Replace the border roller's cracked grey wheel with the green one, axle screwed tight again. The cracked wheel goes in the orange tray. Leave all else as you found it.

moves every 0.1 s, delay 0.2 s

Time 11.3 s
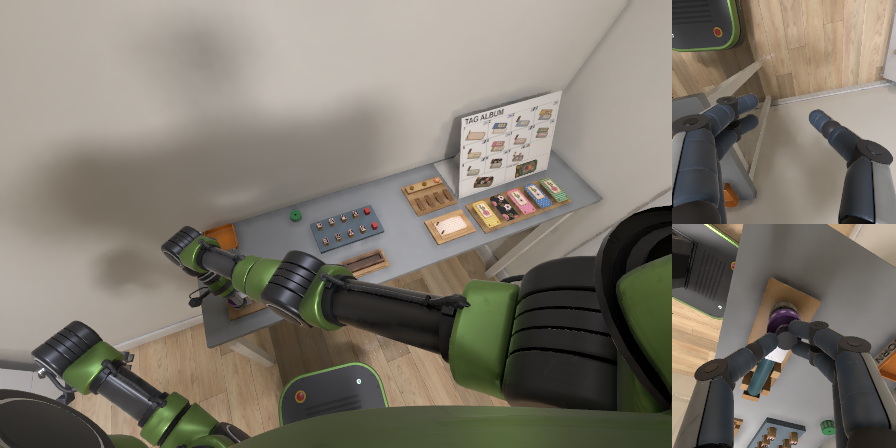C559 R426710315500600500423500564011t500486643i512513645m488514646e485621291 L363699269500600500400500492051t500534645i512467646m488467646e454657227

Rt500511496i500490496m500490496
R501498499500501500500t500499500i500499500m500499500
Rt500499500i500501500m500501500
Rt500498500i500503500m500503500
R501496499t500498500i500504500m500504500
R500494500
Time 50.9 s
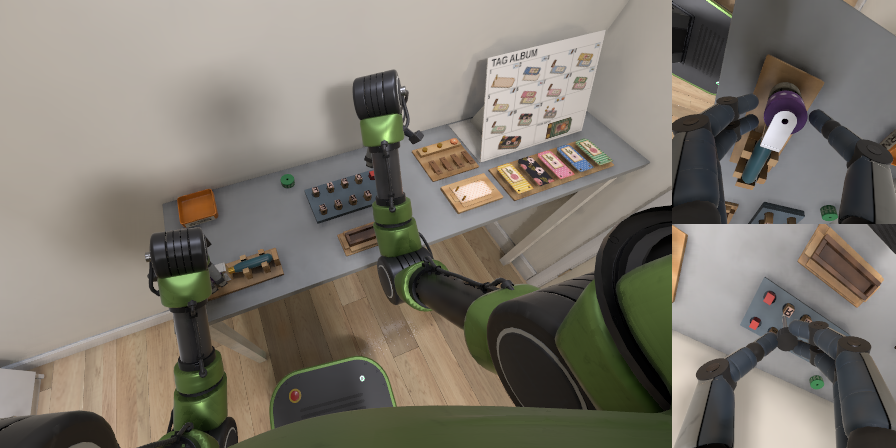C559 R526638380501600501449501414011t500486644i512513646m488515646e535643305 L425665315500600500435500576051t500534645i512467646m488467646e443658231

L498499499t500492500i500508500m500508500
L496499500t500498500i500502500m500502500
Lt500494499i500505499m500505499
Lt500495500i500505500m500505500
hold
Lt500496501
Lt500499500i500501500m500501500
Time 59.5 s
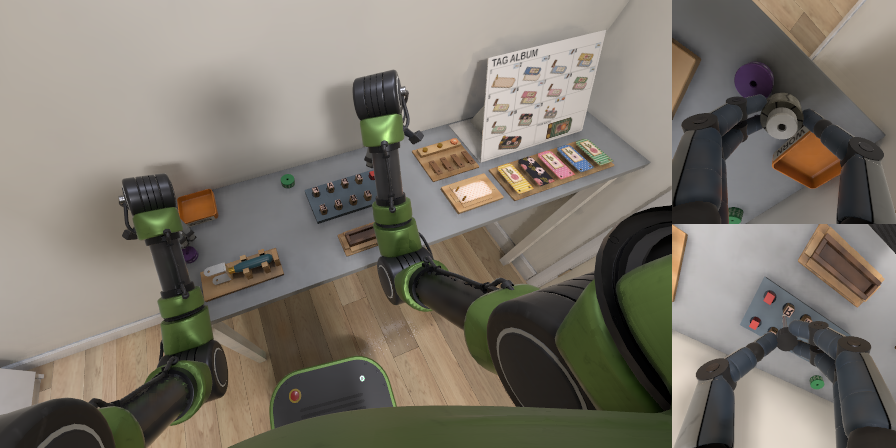C559 R527639380501600501449501414011t500486644i512513646m488514646e536643305 L397669346500600499416501554033t500525645i512475646m488474646e435653260

L505497548501490501500
L504498534501493500500
L504498519
hold
hold
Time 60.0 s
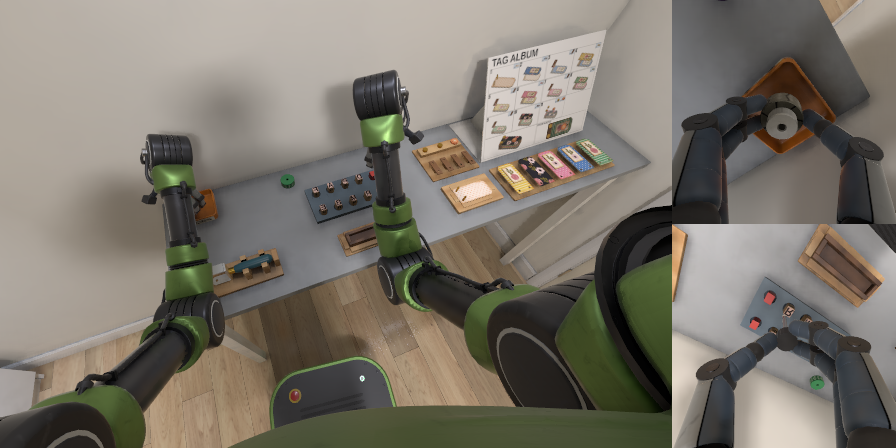C559 R527639379501600501449501414011t500486644i512513646m488514646e536643305 L398668367500600500409500541033t500525645i512475646m488474646e432643280

L500499499
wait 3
L501505500
L501511501
L501517501
L501519500
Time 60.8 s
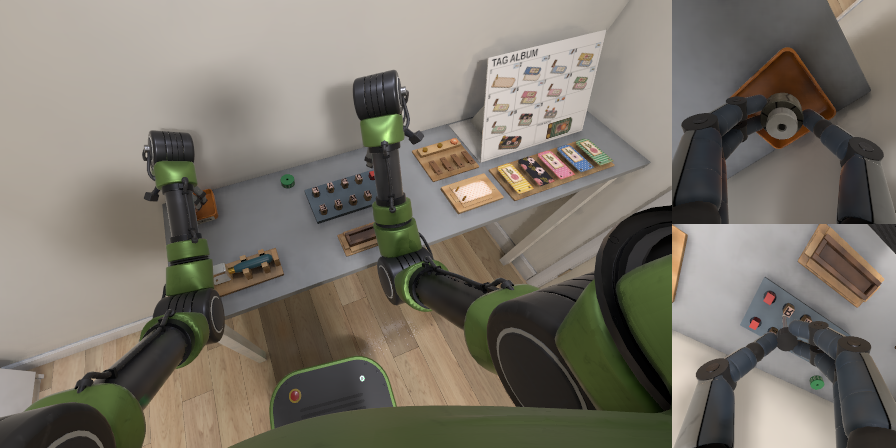C559 R527639379501600501449501414011t500486644i512513646m488514646e536643305 L398668369500600500408500540033t500525645i512475646m488474646e432642282

L501516499
L500512499
L500506499
hold
hold
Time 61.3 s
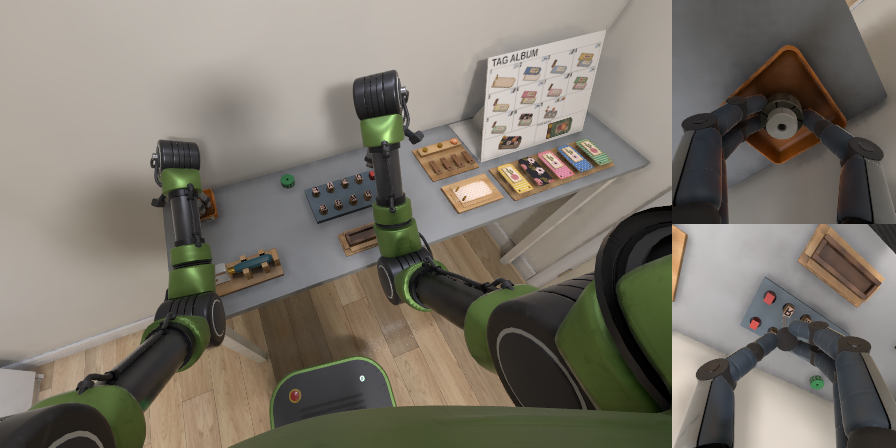C559 R527638379501600501449501414011t500486644i512513646m488514646e536643305 L398675369500600500408500540033t500525645i512475646m488474646e432643281

hold
Lt500493498i500506498m500506498
Lt500498500i500502500m500502500
Lt500501500i500499500m500499500
L500499499500499500500t500502500i500498500m500498500
Lt500503500i500497500m500497500
Lt500500499i500500499m500500499
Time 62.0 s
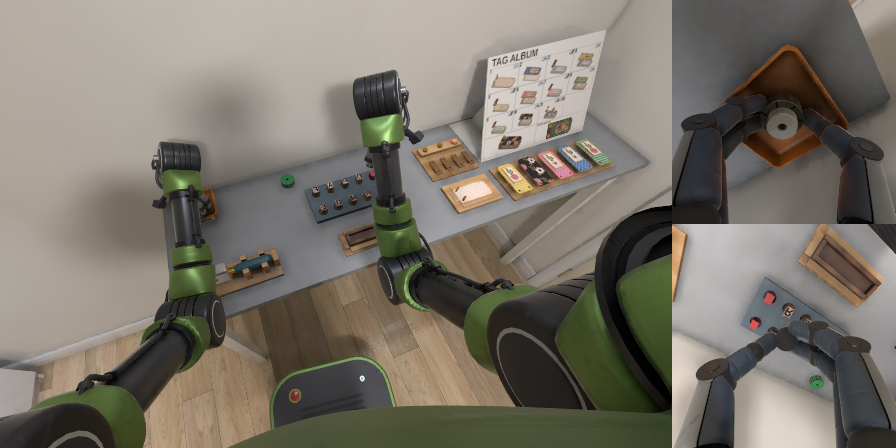C559 R527638379501600501449501414011t500486644i512513646m488514646e536643305 L398676369500600500408500540035t500526645i512474647m488473647e432644280

L501494499t500504500i500496500m500496500
L501490499t500499500i500502500m500503500
L500487499t500497500m500502500
L499487499t500498500m500503500
Lt500498500i500502500m500502500
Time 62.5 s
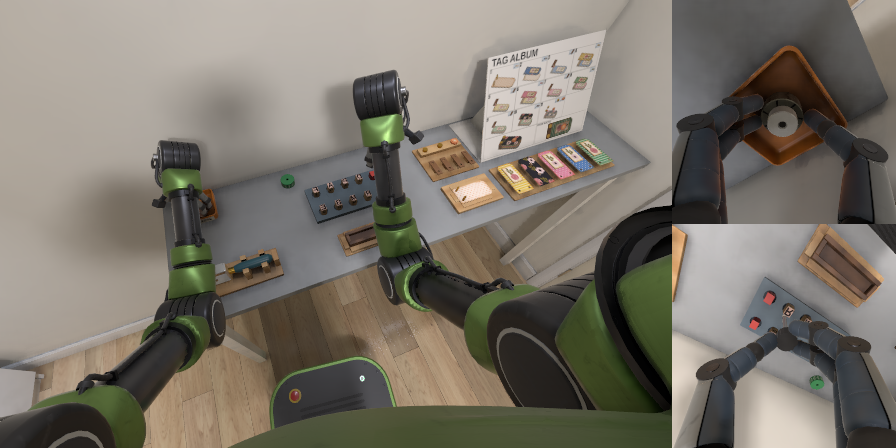C559 R527638379501600501449501414011t500486644i512513646m488514646e536643305 L398675369500600500408500539041t500529645i512471646m488470646e432643281

L500495499t500494499i500505499m500505499
Lt500501500i500500501m500501500
Li500499500
hold
L500499499i500499500
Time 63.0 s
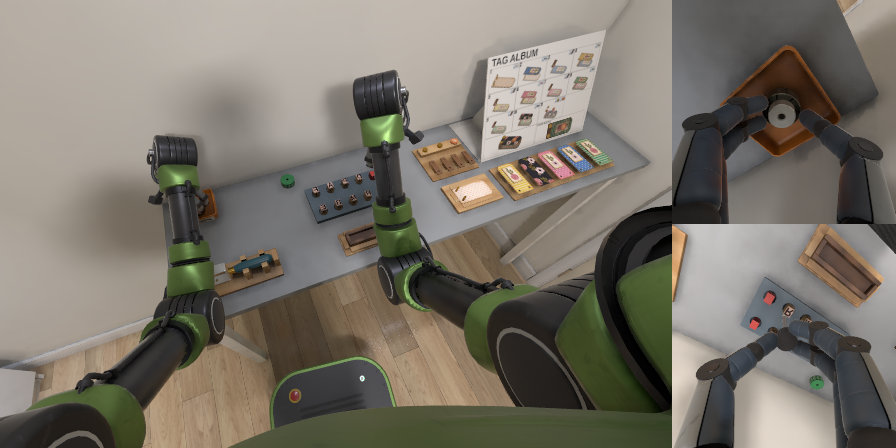C559 R527638379501600501449501414011t500486644i512513646m488514646e536643305 L398672369500600500408500539033t500526645i512475647m488475646e432643282

Lt500492500i500505500m500508500
L500499499500501500500t500492500i500506500m500506500
Lt500498500i500503500m500502500
Lt500499500i500502500m500502500
Lt500496500i500504500m500504500
Lt500496500
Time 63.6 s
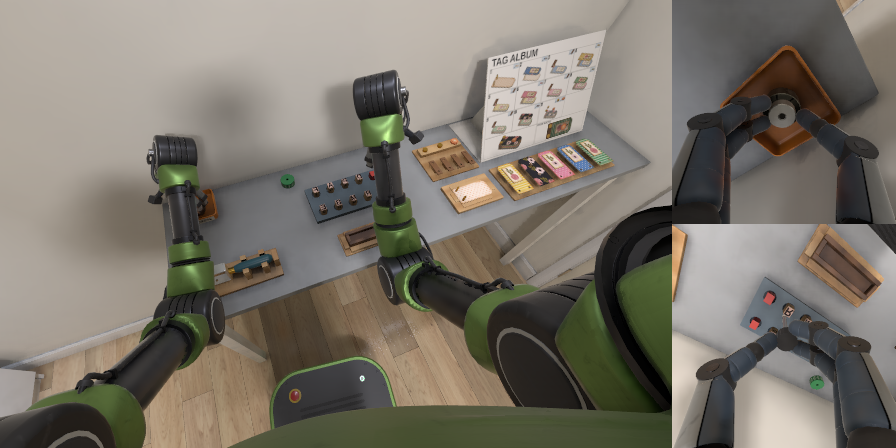C559 R527638379501600501449501414011t500486644i512513646m488514646e536643305 L398672369500600500408500540025t500522645i512479646m488479646e432643282

Lt500496500i500504500
Lt500499499i500501499m500502499
L502497500t500495498i500503498m500504498
L507493502t500492497i500505498m500507498
L516489506
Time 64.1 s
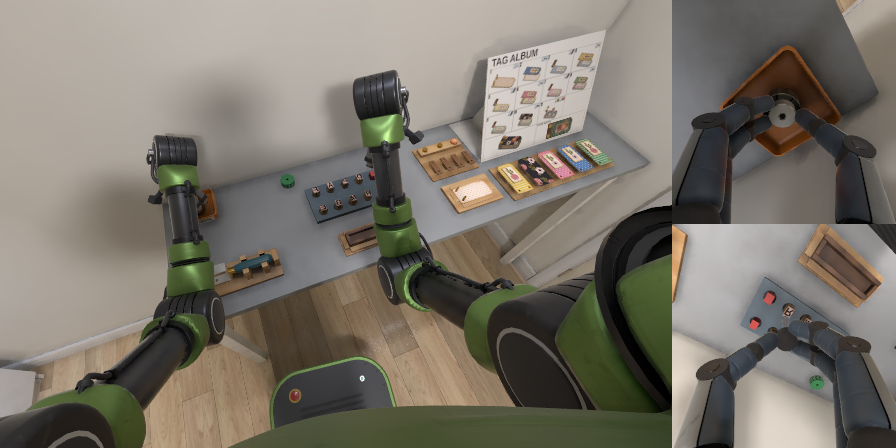C559 R527638379501600501449501414011t500486644i512513646m488514646e536643305 L398672369500600500408500540021t500520645i512482647m488481647e432643282

L527489510t500494498i500504499m500506498
L538492514500497500500m500506498
L547495518500493500500
L554497521500489500500
L559499523500486500500
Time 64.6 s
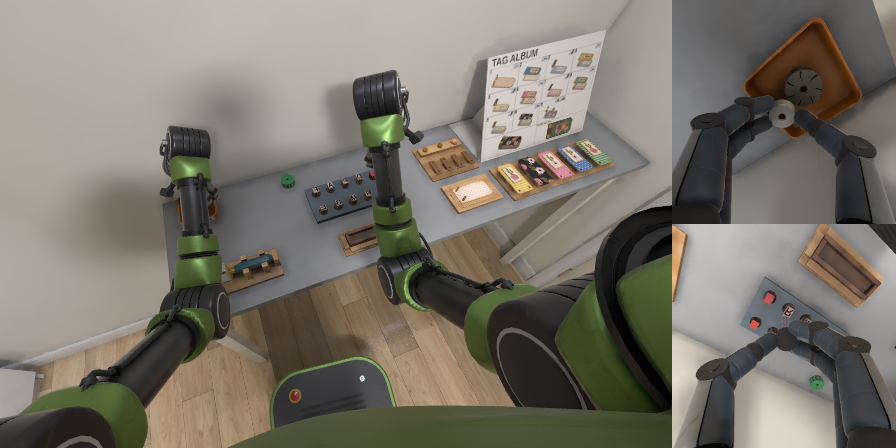C559 R527638379501600501449501414011t500486644i512513646m488514646e536643305 L407669373500600500408500539019t500519645i512482646m488482646e435641284

L562499524500485500500
L563499524500485500500
L563498524500485500500
L563499524500485500500
L561498523500485500500
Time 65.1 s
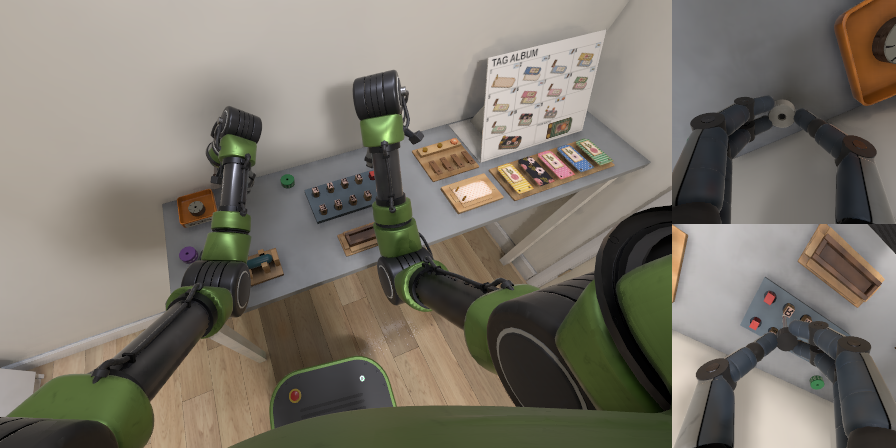C559 R527639379501600501449501414011t500486644i512513646m488514646e535643305 L432668383500600500402500520019t500518645i512482646m488482646e445634294

L558499522500486500500
L548498518501488500500t500494498i500505499m500507498
L536498513501491499500t500493498
L523498507501494499500t500491497i500506498m500508497
L511499503t500495498i500504499m500506498
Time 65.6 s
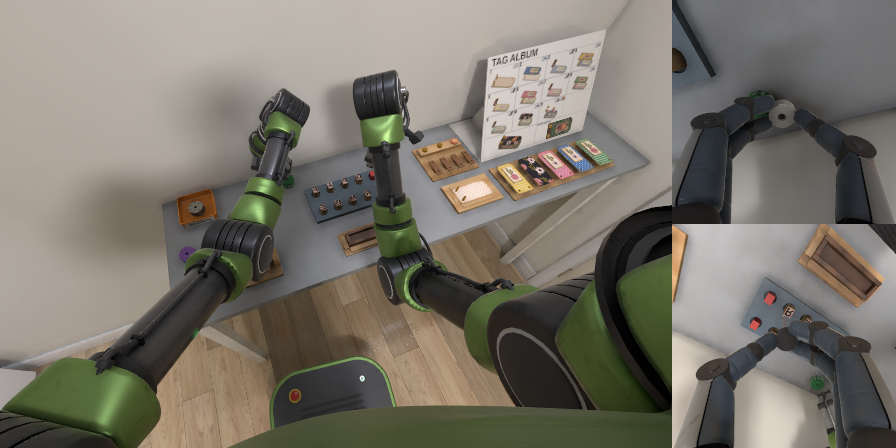C559 R526639379500600501449501414011t500486644i512513646m488514646e535643305 L455668393499600500400499500019t500518645i512482646m488482646e456619307

hold
hold
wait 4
L498499498
hold
hold
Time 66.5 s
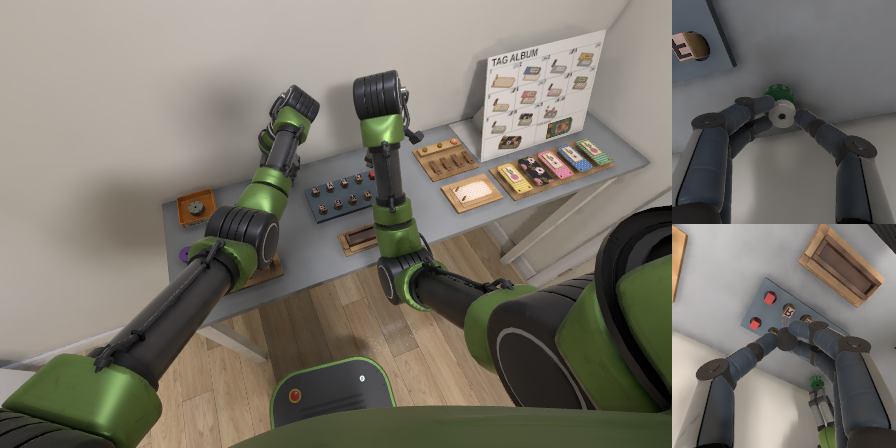C559 R526639379500600501449501414011t500486644i512513646m488514646e535643305 L460668394500600500400500496019t500519644i512482646m488482646e459614310

hold
hold
L503504500
L505509502
L505511502
L503510500
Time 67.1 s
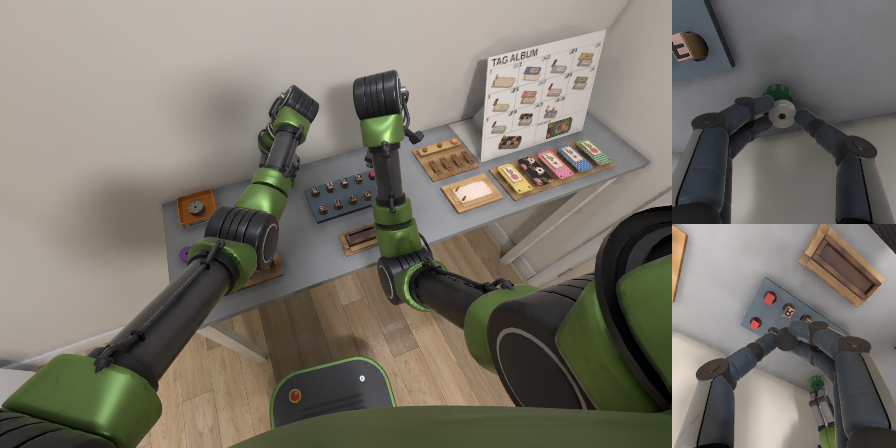C559 R526639379500600501449501414011t500486644i512513646m488514646e535643305 L459668394500600500400500496019t500519644i512482646m488482646e459614310

L501506499
hold
L499500498
hold
hold
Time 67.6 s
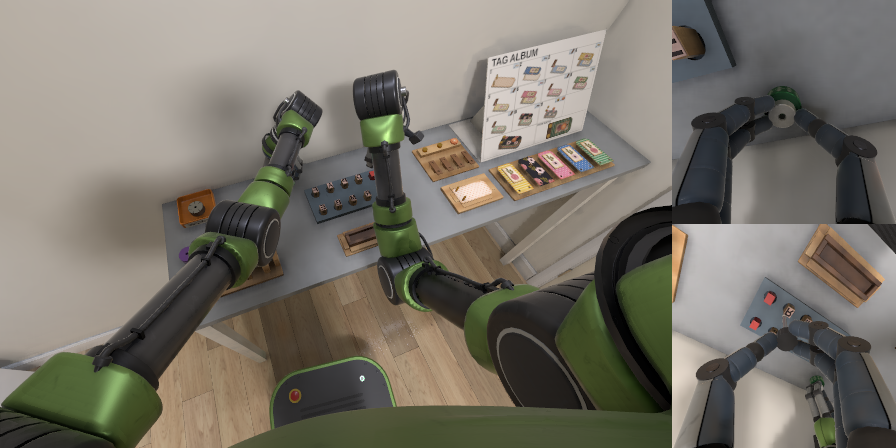C559 R526639379500600501449501414011t500486644i512513646m488514646e535643305 L461673395500600500400500496019t500519644i512482646m488482646e460611311

Lt500497499i500502499m500503499
Lt500499500i500501500m500501500
Lt500502500i500498500m500498500
Lt500503500i500497500m500497500
Lt500504500i500496500m500496500
Lt500508500i500491500m500492500
Lt500512500i500487500m500488500
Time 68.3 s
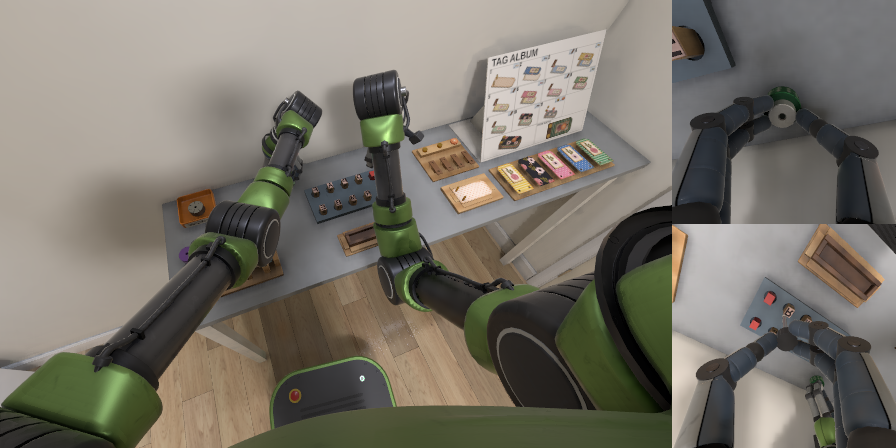C559 R526639379500600501449501414011t500486644i512513646m488514646e535643305 L461673395500600500400500496023t500521645i512481646m488480646e460612311

Lt500510501
Lm500493500
Rt500513495m500483492
L499503498
Rt500511496i500490496m500485493 L499507498t500501500
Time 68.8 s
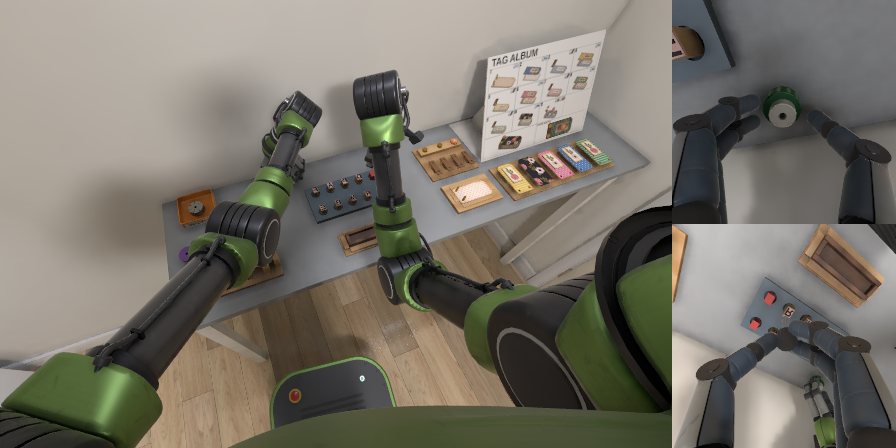C559 R526639379500600501449501414011t500486644i512513646m488514646e535643305 L461673395500600500400500496048t500533645i512468646m488468647e460612311

Rt500508498i500493498m500488495 L499511498
Rt500509497 L499511498500499500500
L499508499
Rm500489495
hold
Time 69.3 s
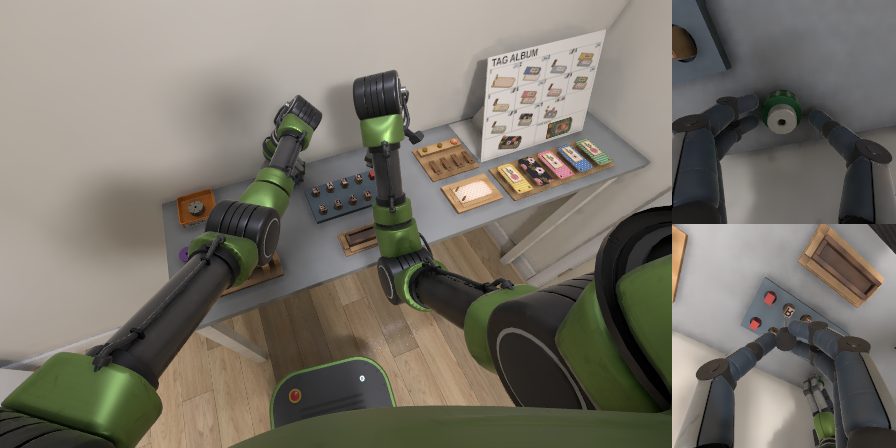C559 R526639379500600501449501414012t500484645i512513646m488514645e535643305 L461676395500600500400500495050t500534646i512467646m488467646e460611311

hold
hold
L499499498500501500500t500495500i500508500m500505500
Li500510500
Lt500495500i500504500m500505500
Lt500495500i500504500m500505500
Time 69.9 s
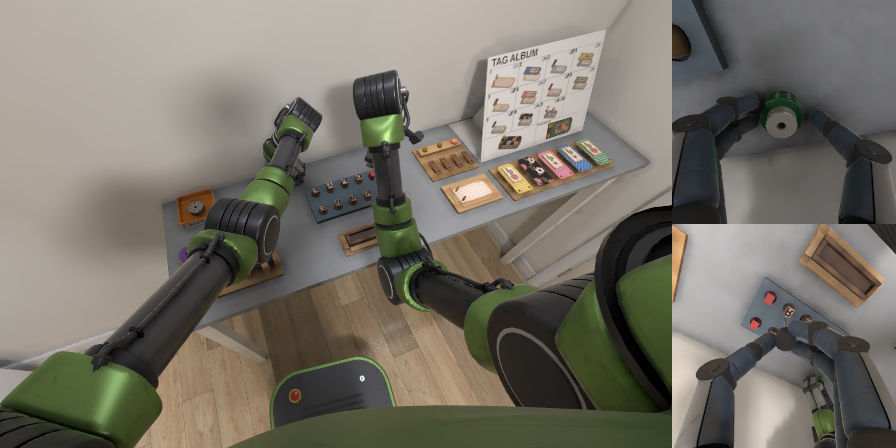C559 R526639379500600501449501414012t500484645i512513646m488514645e535643305 L461677395500600500400500495049t500534646i512468646m488467646e460610312

Lt500495500i500503500m500505500
Lt500498500i500501500m500501500
Lt500495498i500504499m500503499
L499498497t500491497i500507498m500506498
Rt500511496i500493497m500490496 L499491497t500489497i500509498m500508498
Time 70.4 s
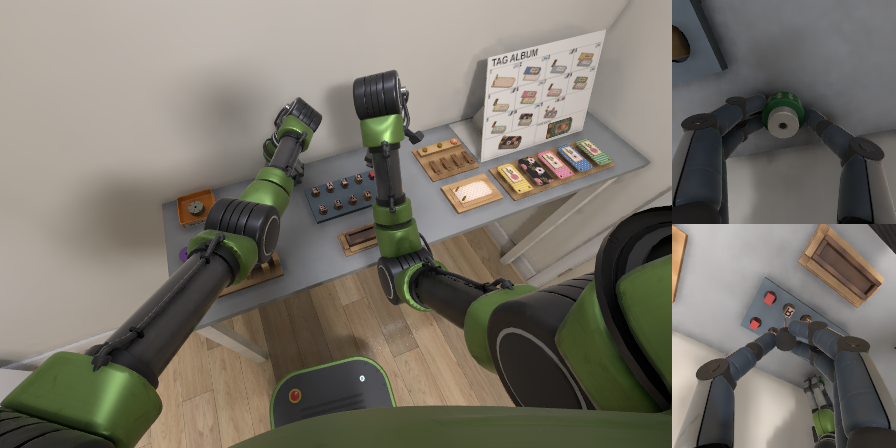C559 R526639379500600501449501414012t500484645i512513646m488514645e535643305 L461677395500600500400500496036t500527646i512474647m488474647e460610312

L498483496
L493474492i500509498m500508498
L487469487
L479472480
L472478474500501500500
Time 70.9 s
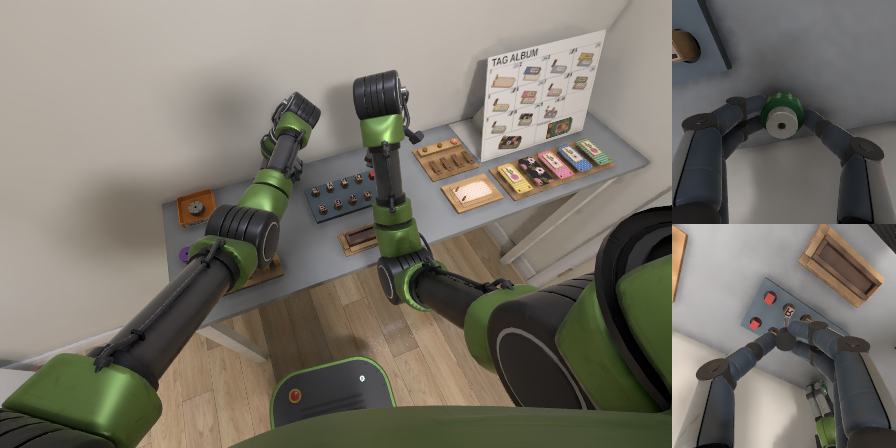C559 R526639379500600500449501414012t500484645i512513646m488514645e535643305 L460672394500600500400500496033t500525645i512475646m488475646e460613310

L464487467500505500500
L458493461500509500500
L453497456500512500500
L449499454500513500500
L448499453499514501500
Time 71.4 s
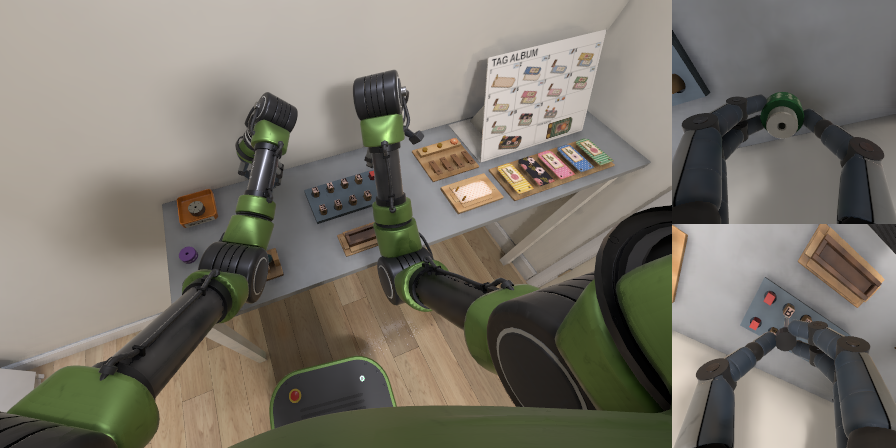C559 R526639379500600500449501414012t500484645i512513646m488514645e535643305 L447665382500600501400500502033t500525645i512475646m488475646e453628300

L448500452499514501500
L449500452499514501500
L450500451500514500500
L452499449500514500500
L454499447500514500500
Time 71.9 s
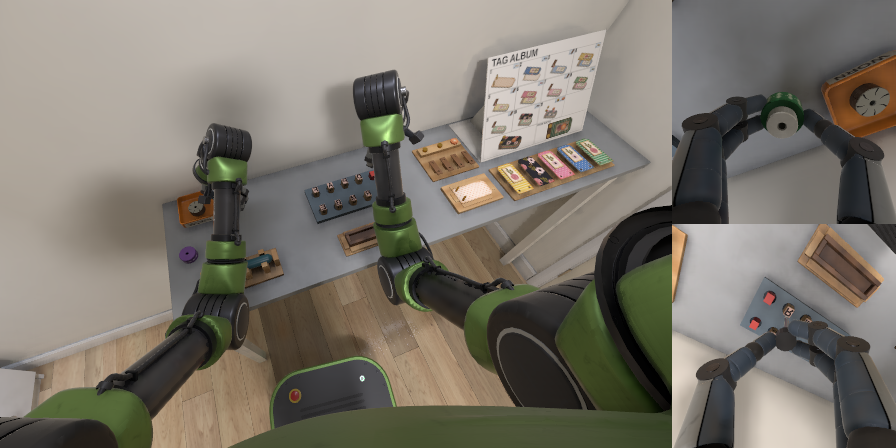C559 R527639379500600500449501414012t500484645i512513646m488514645e536643305 L425665363500600500402500522033t500525645i512475646m488475646e444643282

L459499447500514501500
L465499448500515501500
Rm500491497 L474499449500518501500
L482499451500521500500
L493499452500523500500
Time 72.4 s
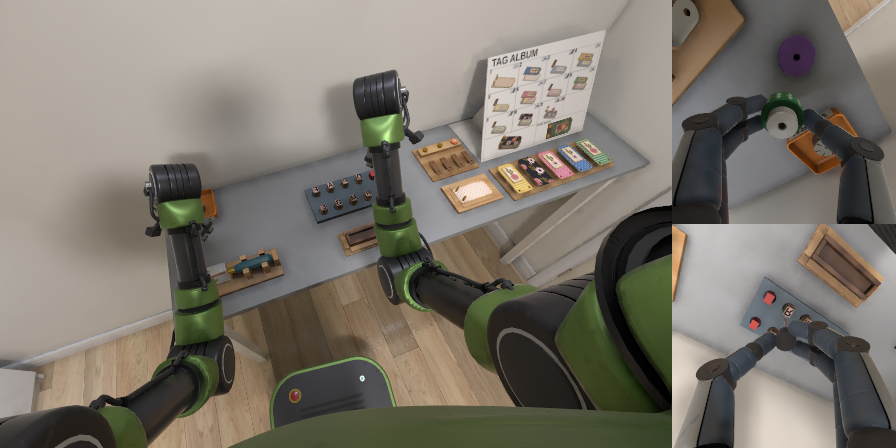C559 R527638379500600501449501414012t500484645i512513646m488514645e536643305 L408664342500600501409500542033t500525645i512475646m488475646e438652263

L504500452500523500500
L514501453499523501500
L519504456500522501500
L520509461500515500500
L518514467500508500500
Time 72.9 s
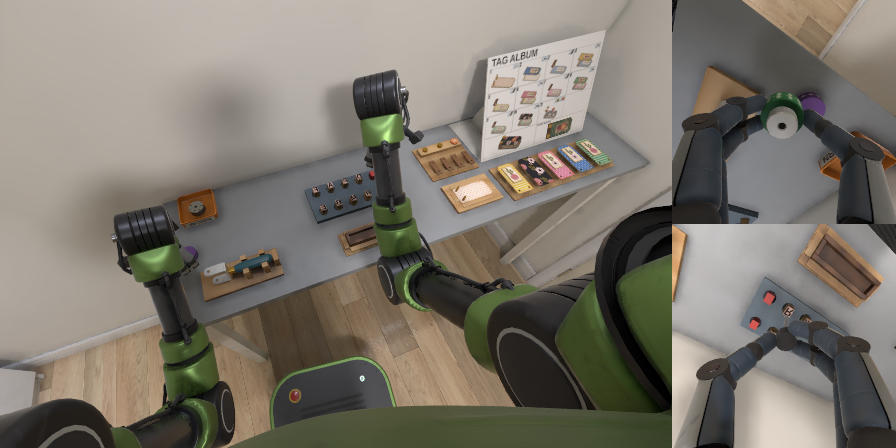C559 R527638380501600501449501414012t500485645i512513646m488514646e536643305 L407665322500600500428500569033t500525645i512475646m488475646e440657243

L513517477
L508518486
L504513494
L502507497
hold
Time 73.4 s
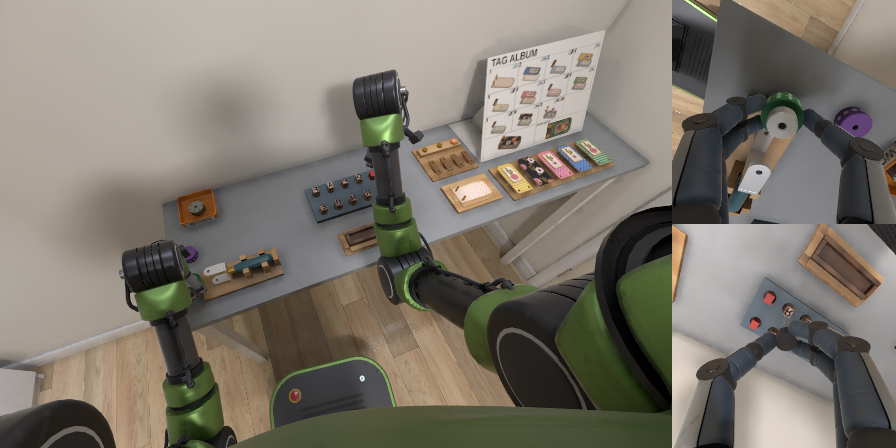C559 R526638380501600501449501414012t500485645i512513646m488514646e535643306 L413671312500600500435499576033t500525645i512475646m488475646e445657226

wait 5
L501499500
hold
hold
Rt500512495
hold
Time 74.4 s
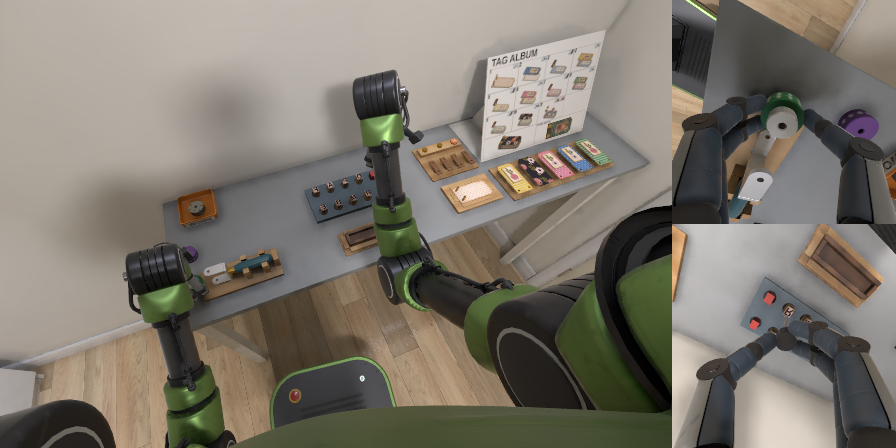C559 R526639380501600501449501414012t500485645i512513646m488514646e536643305 L413672312500600500435500576033t500525645i512475646m488475646e445657224

hold
L506500501
L512500504
L518500506
L521499507
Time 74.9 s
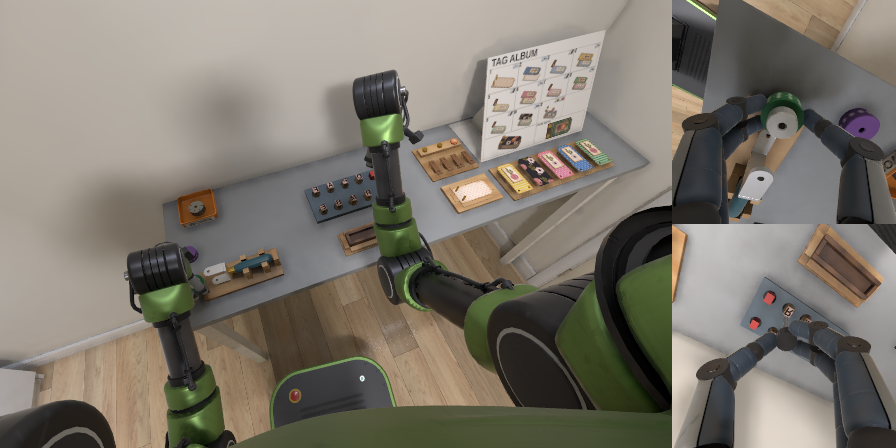C559 R526639380501600501449501414012t500485645i512513646m488515646e536643305 L414672312500600500435500576033t500525645i512475646m488475646e445657225

L521499507t500491498i500510497
L519499506
L515501504500500499500
L510503503t500493498i500507498m500505499
L506503501t500498500i500502500m500502500
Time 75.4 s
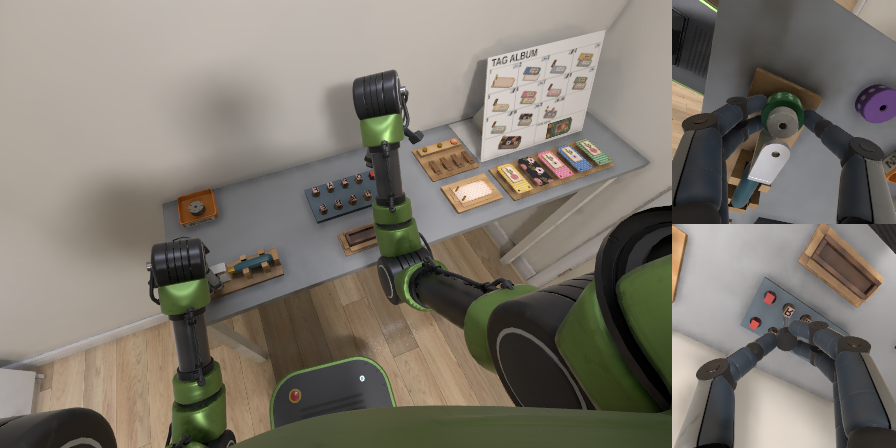C559 R526639380501600501449501414012t500485645i512513646m488515646e535643305 L422672315499600500435499576033t500526645i512476646m488475646e444657226

Lt500501500i500499500m500499500
Lt500502500i500498500m500498500
Lt500503500i500497500m500496500
Lt500504500i500496500m500495500
Lt500506500i500493500m500494500
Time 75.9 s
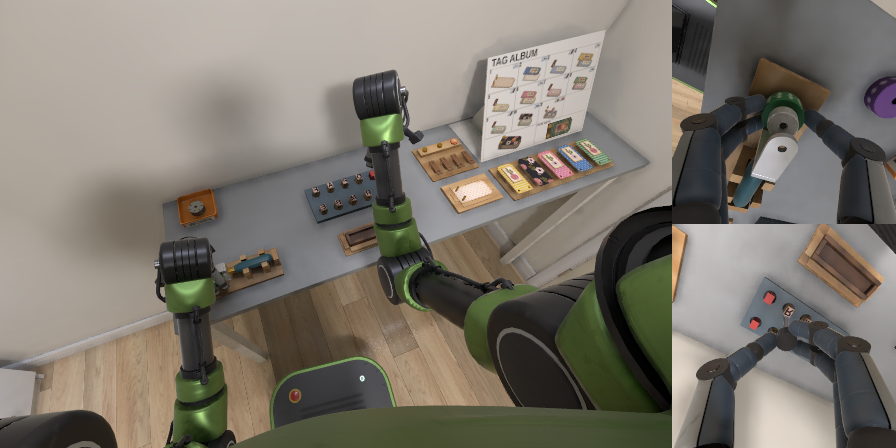C559 R526639380501600501449501414012t500485645i512513646m488515646e535643305 L424673316500600500435500576037t500528645i512474646m488473646e444657226

hold
hold
hold
hold
L500492499
L498484498
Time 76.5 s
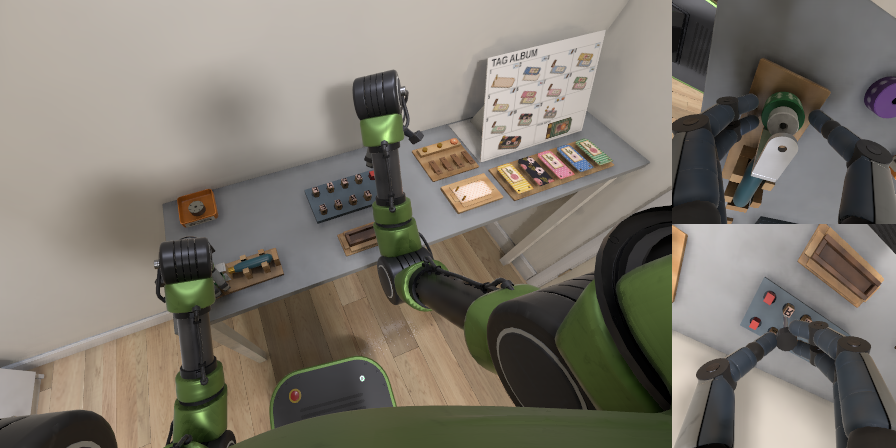C559 R526639380501600501449501414012t500485645i512513646m488515646e535643305 L424673316500600500435500576050t500534645i512467646m488467646e444657226

L490479494
L478480489
L463488487
L452496490
L452502510
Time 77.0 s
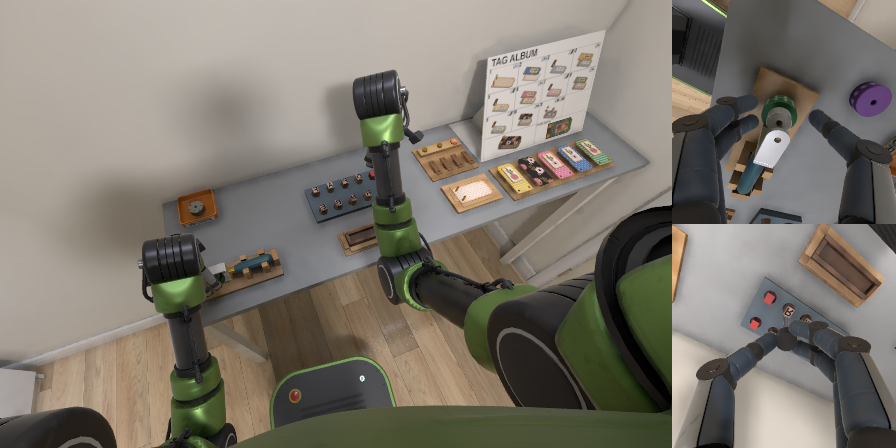C559 R526639380500600501449501414012t500485645i512513646m488515646e535643305 L420667314500600500435500576050t500534645i512467646m488467646e444657228

L460504533
L472504550
L482503553
L490501544
L495500531
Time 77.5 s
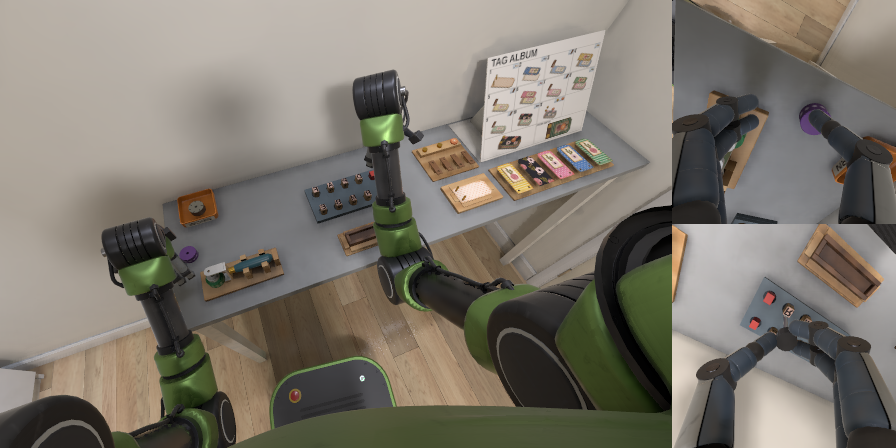C559 R527639380501600501449501414012t500485645i512513646m488515646e536643305 L403668323501600500435501576050t500534645i512467646m488467646e441657239

L498500516
hold
L500499501
hold
hold
